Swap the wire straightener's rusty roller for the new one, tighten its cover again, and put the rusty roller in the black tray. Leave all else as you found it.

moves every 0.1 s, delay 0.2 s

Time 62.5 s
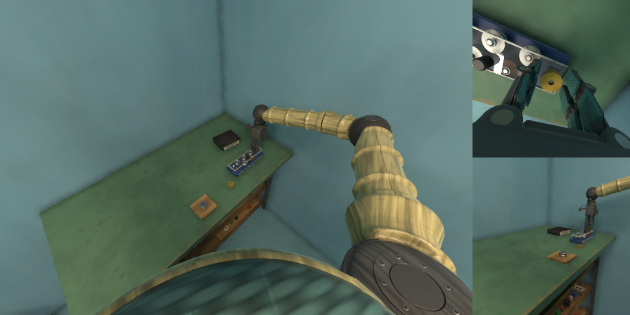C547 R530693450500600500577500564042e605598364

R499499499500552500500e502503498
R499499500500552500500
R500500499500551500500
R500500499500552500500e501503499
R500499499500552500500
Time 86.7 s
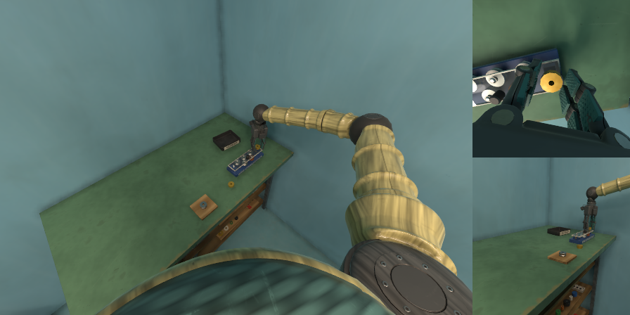C547 R530692450500600500600500506042e605596364

R500499499500551500500e501502499
R500499500500552500500
R500500500500552500500
R499500500500552500500e500504499
R499500499500552501500
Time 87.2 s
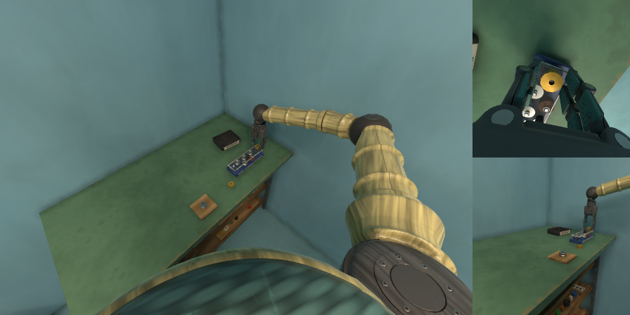C547 R530692450501600500561500421042e605596364

R499500499500552501500
R500498499499552500500
R499499499499538500500
R499499500500517500500
hold
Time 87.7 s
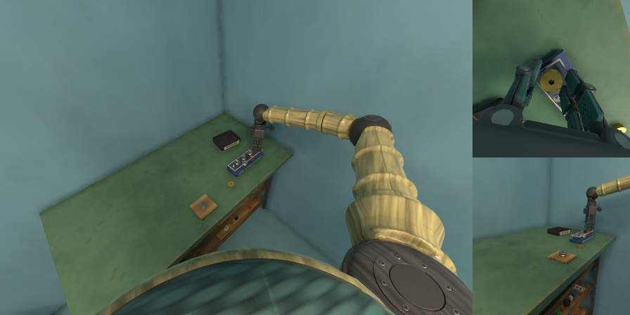C547 R530692450500600499475499403041e605597364

R500499500500500500479
hold
R499500499
hold
hold
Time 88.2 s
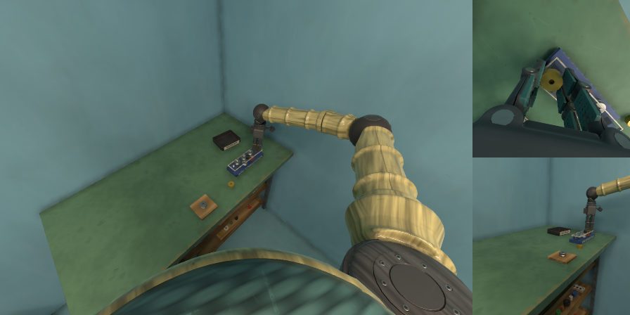C547 R530692450500600500472499404031e605597364

R500500499500486500500e501502499
R500500499501465500500
R500500499501452500500
R500500500501449500500e500500500
R500500500501448500500
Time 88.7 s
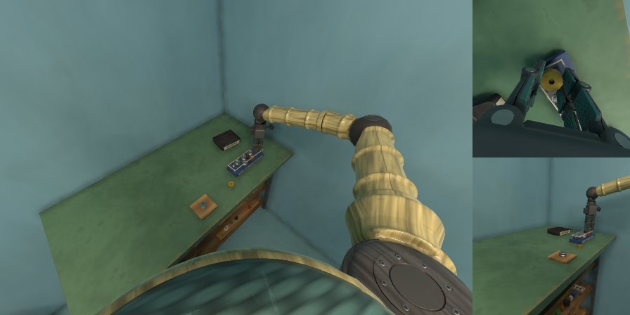C547 R530692450500600499515499401031e606597364

R500500500501448500500
R499500500501448500500
R499500500501448500500e501500499
R499500501501448500500
R500500501501448500500
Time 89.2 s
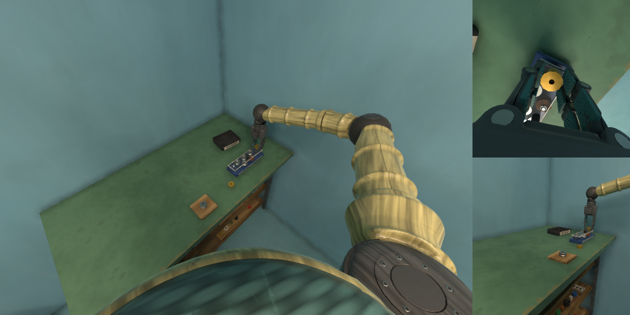C547 R530692450500600499590499457031e605597365

R499500501501448501500e502500499
R499500501501448501500
R499500501501448501500
R499500501501448501500
R499499501501448501500e502500499
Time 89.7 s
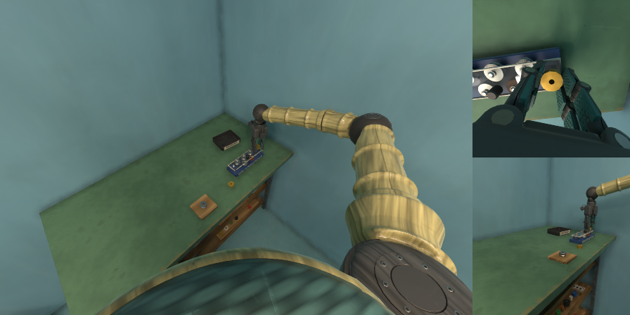C547 R530692450501600500586500551031e605595365

R498499501500448501500
R498499501500448500500
R498499501500448500500
R498500500500448501500e500501500
R498499500500447501500
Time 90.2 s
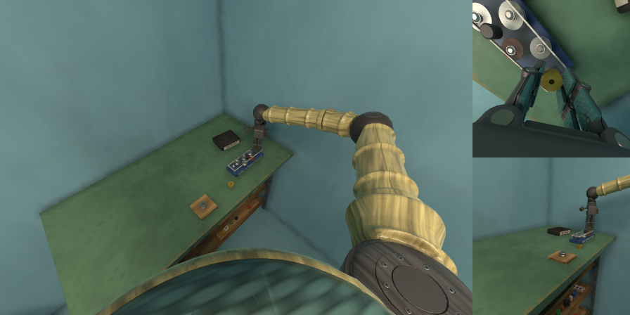C547 R530692450500600500506500600031e605594365

R498499500500448500500
R497498500500448500500e499501500
R498497499500448500500
R498497499500448501500
R498497499500448501500
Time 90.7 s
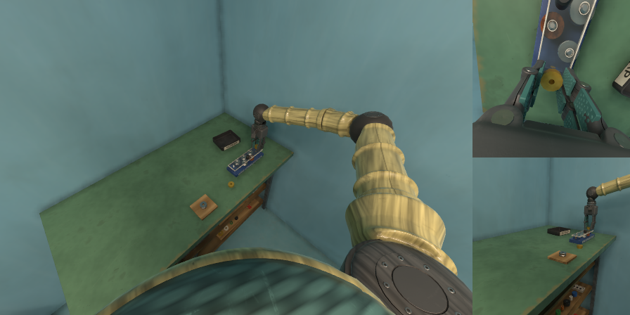C547 R530692450500600500420501560031e605595365

R498497499501449500500
R498497499501448500500e501500500
R498497499500456500500
R499498499500476500500
hold
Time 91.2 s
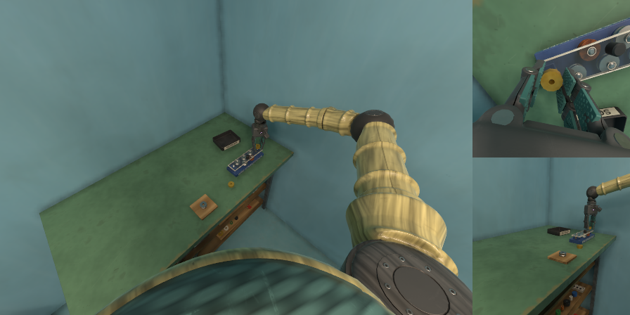C547 R530691450500600500404500472031e605593365

R499498499
hold
R499497499
R499493499
R499488499500502500500
R499484499500506500500
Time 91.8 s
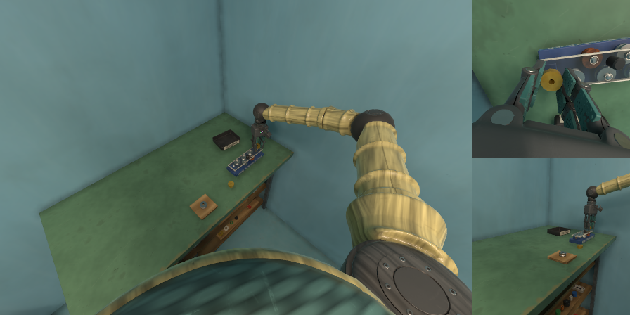C547 R530690450500600500406500466031e606592365

R498483500500514500500
R494481503499526500500
R486482507499537500500e490497505
R476489512500545500500e479502510
R470497515500550500500e470504514
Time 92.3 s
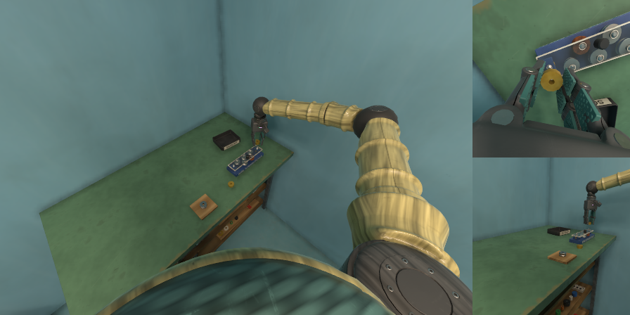C547 R527681451500600500400500503031e604589366

R468500516500552500500e469504513
R470502516500552500500e468506512
R475506513500552500500e472507509
R480513510501552500500e475509508
R485526507501552500500e479515505
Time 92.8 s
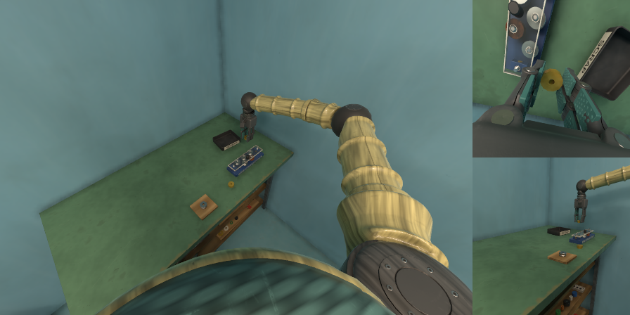C547 R512683460500600499446501584031e588593373

R490535505500550500500e480520503
R495538502500545500500
R498534500501537500500
R500524499501524500500
R500515499500512500500
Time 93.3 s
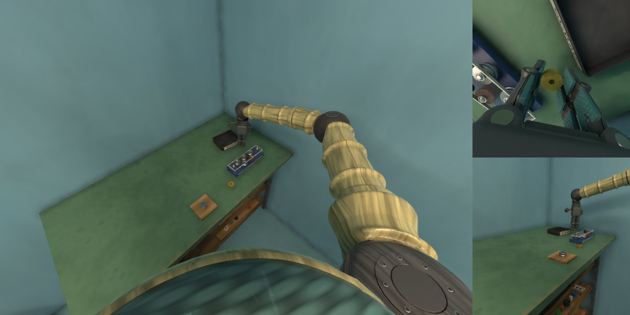C547 R508700462500600500529500596031e578602374

R500511499500505500500
R500509499
R500504500
hold
hold
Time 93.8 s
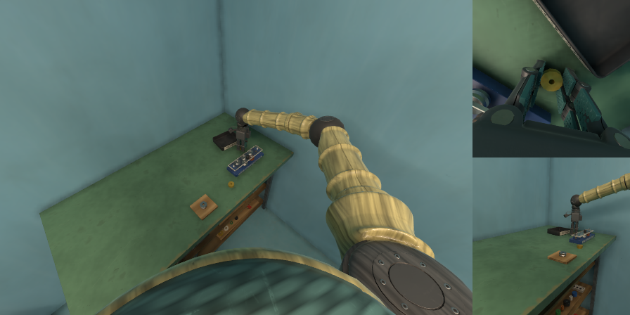C547 R508706462500600500539500592031e576605374

hold
hold
R500499499
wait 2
R500499500500500500519
hold
R500499499
hold
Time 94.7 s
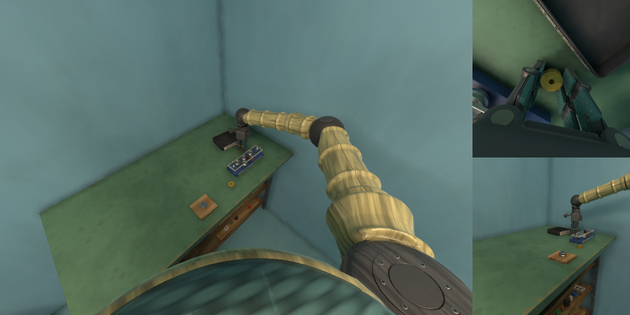C547 R508706462500600500539500592034e576605374

hold
R499493500
R499485500
R500479499501501501500
R500476499501502502500
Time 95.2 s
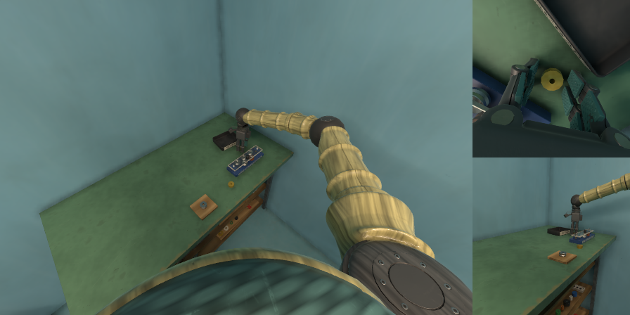C547 R508704462500600500539500592050e577603374

R500468498502504504500
R500458497503506506486
R502456488504508508500e540485489
R504462475506510510500
R508472463507512511500
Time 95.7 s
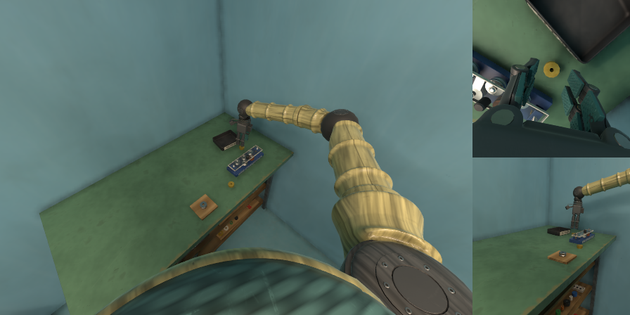C547 R508687461493600505546499589040e591595371

R510479455508513512500
R509484452508512512500
R509486452507512512500
R507493462505510510500
R504503475504507507500e524505481
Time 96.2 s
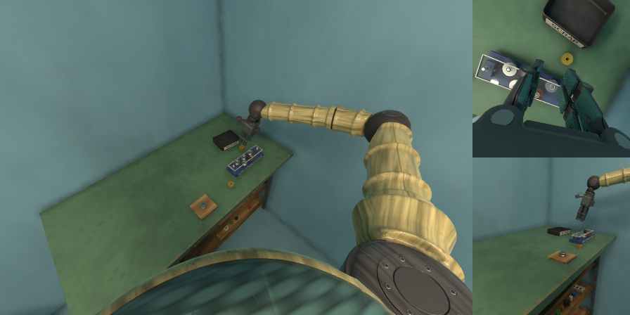C547 R512673440476594523565498576036e621589355

R501506488502504504500
R500504496
hold
hold
R499511500
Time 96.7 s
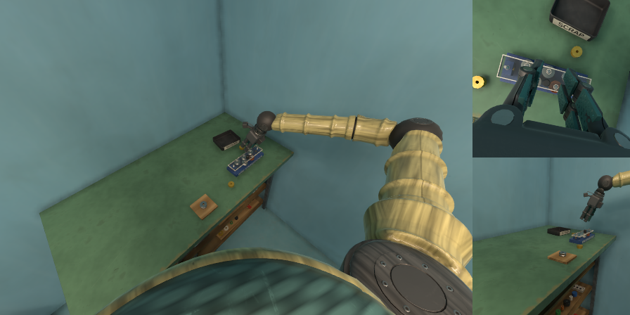C547 R514673431470590531572500569036e628590350

R498523501
R498528501
R499525500
R499520499501500500500
R499515499
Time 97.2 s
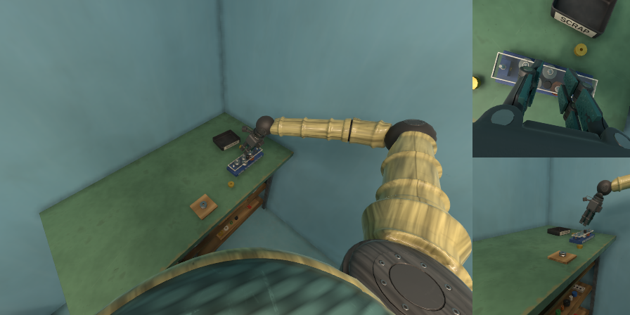C547 R513683431470591530572500569036e626594351

R499513499
R499511500
R500507500
R500503500
hold
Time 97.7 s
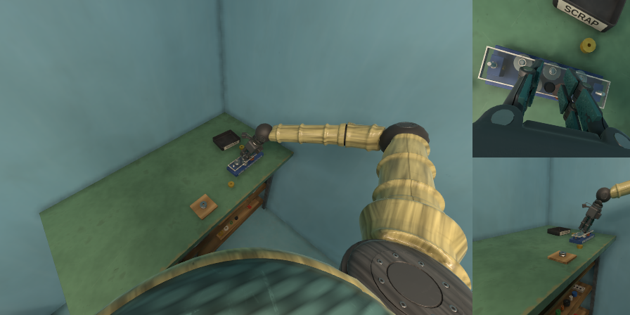C547 R513691431470590531572500569036e624596352

R500500499500500499464
hold
hold
R499499500
hold
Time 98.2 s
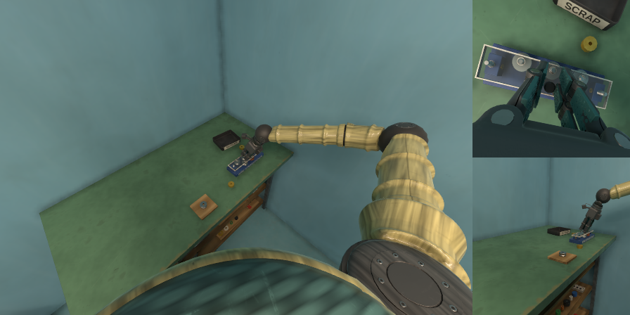C547 R513691431471591531572499569017e624596352

hold
hold
R500494499e503502497
R500488499
R500486499
R499485500
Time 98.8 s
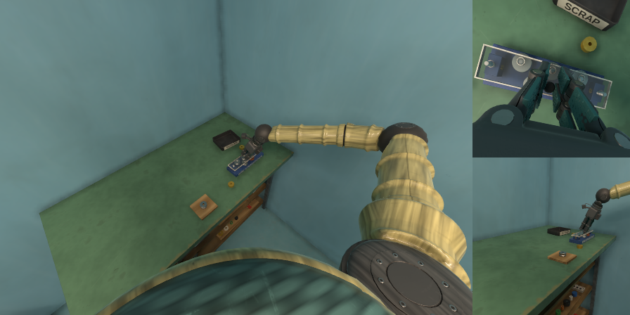C547 R513690431471591531572499570017e625596352

R499481499
R502477497
R513480486
R525487474
R532496466
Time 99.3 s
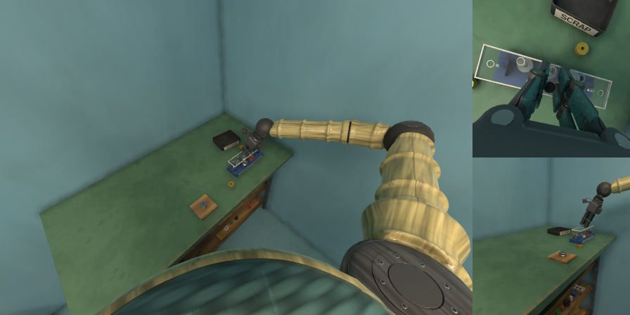C547 R514680430471591531572499569017e629592349

R533505465
R526523473e522503477
R515538483
R507543492
R502536498
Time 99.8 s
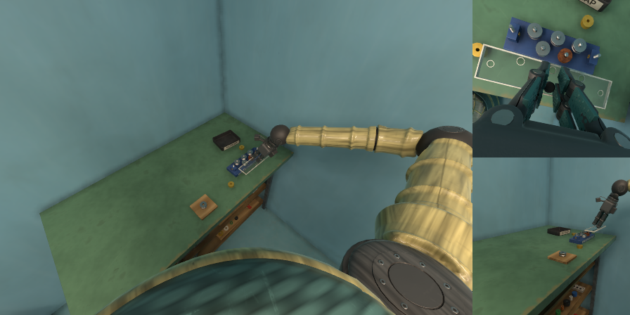C547 R529685415471590531572499569017e641591338

R500526499
R499516499
R499511499
R499509500
R500505500
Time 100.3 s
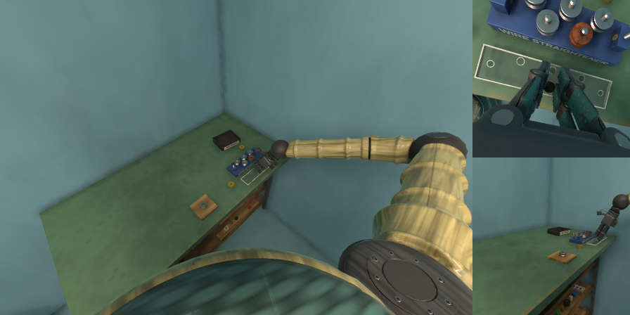C547 R531700413471591531572499570017e639595339

hold
hold
R499500500500500500517
hold
hold
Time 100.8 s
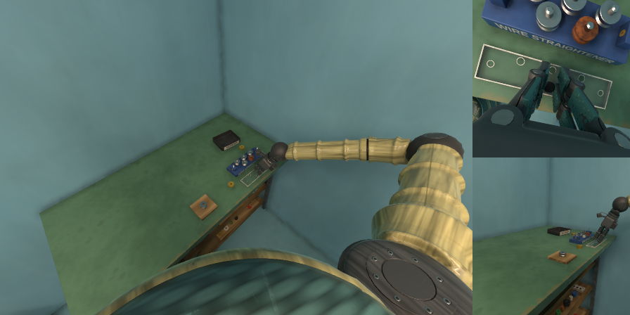C547 R531702413471591531572500569017e638596340

hold
R500495499
R499489499
R499484500
R499482499e506496495
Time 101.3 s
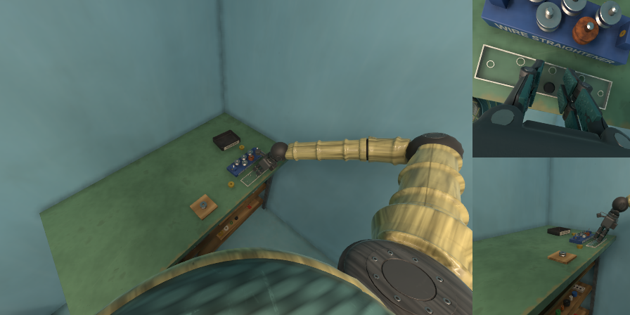C547 R531701413471591531572500569034e639595339

R500476499499500500500e506494495
R500469499498500499500e505492496
R497463506498499498508
R492463516497499496500
R487470528496500496500
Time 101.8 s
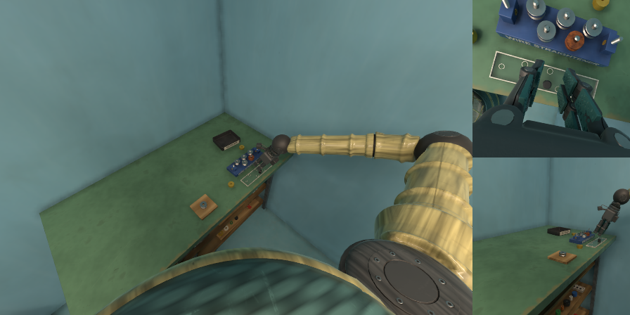C547 R530688413471591529572500570034e641591338

R482481536496500496500
R484494535497500496500
R489504524498500497500
R495507512499500498500
hold
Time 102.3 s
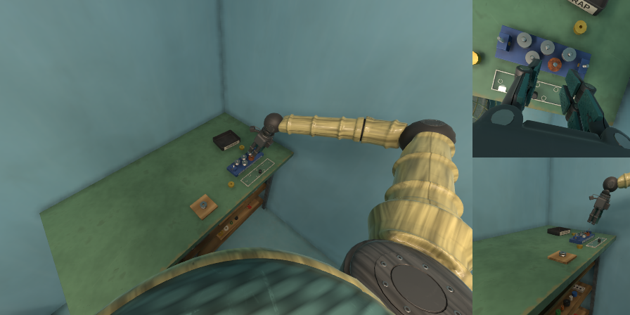C547 R524678429478595523571500570042e630589349

R499500500
hold
hold
hold
R500507499496500496500
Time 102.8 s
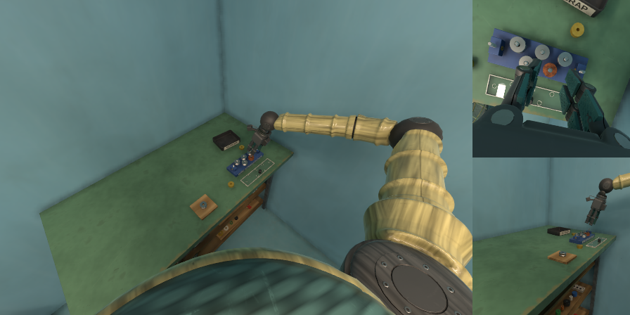C547 R523679431479595523571499570042e628590350

R499515500492501492500e482507513
R498521501489501490500
R498524501488500489500
R499520500490500490500
R499516499492500491500
